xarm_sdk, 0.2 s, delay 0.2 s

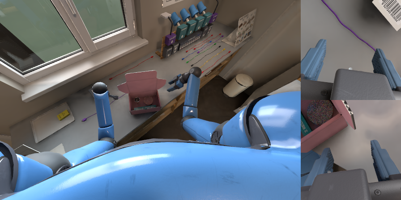R 545 -242 146, 21 54 -81, 92 -39 -2, 65. L 504 279 118, 16 27 -95, 91 -41 4, 80. Base. Camera 95 -11 800, 47 -8 -88, -16 -99 0
right.set_servo_cartesian([544.6, -241.9, 146.1, -178.7, -35.5, 66.2])
right.set_gripper_position(590)
left.set_servo_cartesian([504.1, 279.4, 118.4, 177.7, -18.4, 66.7])
left.set_gripper_position(723)
base.move(0.0, 0.0, 0.0)

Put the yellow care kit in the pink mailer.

right.set_servo_cartesian([544.7, -241.8, 146.1, -178.7, -35.4, 66.2])
left.set_servo_cartesian([507.5, 375.4, 106.3, 177.5, -16.8, 83.8])
base.move(-0.1, 0.1, 0.0)
